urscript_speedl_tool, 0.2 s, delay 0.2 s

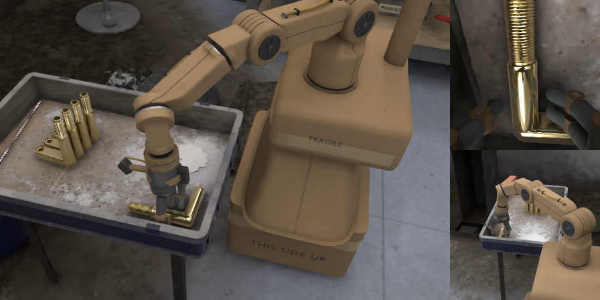R -70 673 496, 10 99 -13, 24 10 96, 36, tips 0 -25 122, 10 25 123, -10 25 123. Camera 703, 3 71 71, 100 -5 0

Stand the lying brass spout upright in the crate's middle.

speedl(in_tool([0.000, 0.001, 0.002, 0.00, 0.00, 0.00]), a=5)
rq_move(166)
set_thumb([0.000, 0.000, 0.000])
set_index([0.000, 0.000, 0.000])
set_middle([0.000, 0.000, 0.000])
